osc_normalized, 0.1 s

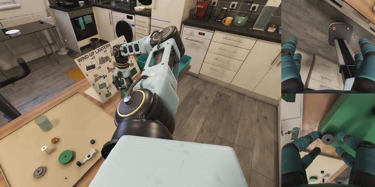R 238 -662 99, 2 15 -99, -99 16 0, 32, tips 19 -24 131, 19 24 131, -19 24 131, -19 -24 131. L 329 226 344, 0 0 -100, 0 -100 0, 112, tips 19 66 131, 19 -66 131, -19 -66 131, -19 66 131. Base. Head -83 44. Camera 62 -83 624, 9 -71 -69, -99 -12 0

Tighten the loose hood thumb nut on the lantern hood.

[-0.013, -0.003, -0.001, 0.012, 0.007, 0.348, 0.42, 0.000, 0.000, 0.000, 0.000, 0.000, 0.000, 0.000, 0.000, 0.000, 0.000, 0.000, 0.000, 0.000, 0.000, 0.000, 0.000, 0.000, 0.000, -1.00, 0.000, 0.000, 0.000, 0.000, 0.000, 0.000, 0.000, 0.000, 0.000, 0.000, 0.000, 0.000, 0.000, 0.000, 0.000, 0.000, 0.000]
